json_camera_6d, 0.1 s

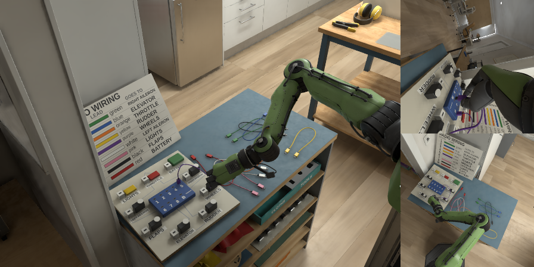R 35 161 1236, -51 36 78, -72 31 -62, 2, tips 16 34 124, 17 57 126, 7 45 63, -10 43 55. Base. Camera 1941, -4 -75 -66
{"arm": {"position": [0.035, 0.161, 1.236], "rotation": [0.464, 0.881, -0.097, -0.721, 0.312, -0.619], "gripper": 0.002, "thumb": [0.016, 0.034, 0.124], "index": [0.017, 0.057, 0.126], "middle": [0.007, 0.045, 0.063], "ring": [-0.010, 0.043, 0.055]}, "base": [0.000, 0.000, 0.000]}

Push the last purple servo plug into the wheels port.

{"arm": {"position": [0.036, 0.163, 1.254], "rotation": [0.380, 0.919, -0.101, -0.776, 0.258, -0.576], "gripper": 0.000, "thumb": [0.018, 0.049, 0.119], "index": [0.019, 0.042, 0.120], "middle": [0.007, 0.045, 0.063], "ring": [-0.010, 0.043, 0.055]}, "base": [0.000, 0.000, 0.000]}
